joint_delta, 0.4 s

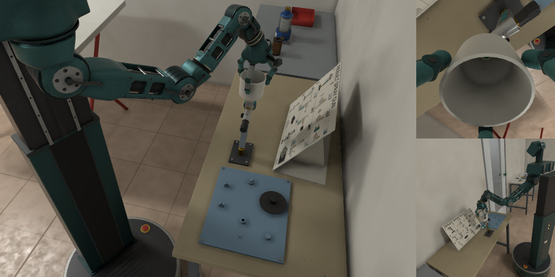R joints -83 55 76 -20 -95 -157, 187 570 1097, 0 0 -100, -61 -79 0, 85, tips 0 -50 153, 45 26 153, -44 25 153. Torso joints 718. Base. Camera 718 -205 1735, -49 52 -70, 71 70 2

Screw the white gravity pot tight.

R474547390327424778482t500507499i492496499m508495499 B500500500
